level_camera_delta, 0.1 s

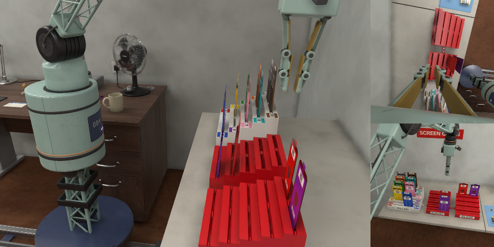R 269 216 746, -4 100 2, -99 -4 17, 18. Base. Camera 535, 0 40 91, 100 0 0

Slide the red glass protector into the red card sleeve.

R492507442499500500500 B500500500
